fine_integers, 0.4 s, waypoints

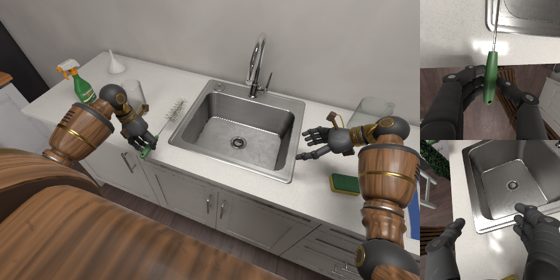R 654 -115 138, 3 70 -71, 97 -20 -15, 92, tips 0 -57 146, 23 53 147, 0 53 147, -23 53 147. L 479 425 92, 5 -24 -97, -3 -97 24, 17, tips 0 19 145, 23 -15 147, 0 -16 146, -23 -17 146. Camera 121 29 724, 58 24 -78, 38 -93 0
65436,-11547,13778,-19593,-15007,-6511,9186,0,-5699,14622,2303,5258,14710,0,5257,14710,-2303,5256,14711,47900,42495,9156,29000,-392,792,1719,0,1864,14467,2303,-1493,14660,0,-1625,14641,-2303,-1675,14600

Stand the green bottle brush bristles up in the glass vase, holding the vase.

64499,-10354,13976,-20271,-11235,-5833,8569,0,-5034,14603,2303,5079,14688,0,5078,14688,-2303,5077,14688,45458,34699,11373,27132,-588,419,247,0,-683,13215,2303,-225,14114,0,-293,14089,-2303,-461,14156
